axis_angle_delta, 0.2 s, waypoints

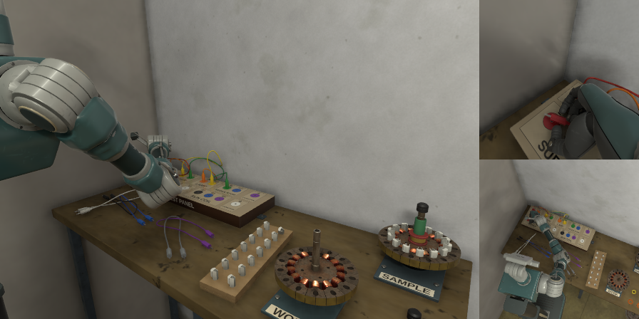R 598 210 39, -14 47 -87, 96 28 1, 12, tips 17 27 106, 17 66 108, 6 43 74, -10 40 66, -21 39 59. Base. Camera -244 -690 439, 84 47 -28, 48 -88 -3

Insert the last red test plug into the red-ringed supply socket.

position: -0.1 0.0 -0.5; rotation: 0.75 -0.61 -0.25 0.1; gripper: 1.3; thumb: 0.0 -0.1 0.0; index: 0.0 0.0 0.0; middle: 0.0 0.0 0.0; ring: 0.0 0.0 0.0; little: 0.0 0.0 -0.1
base: 0.0 0.0 0.0
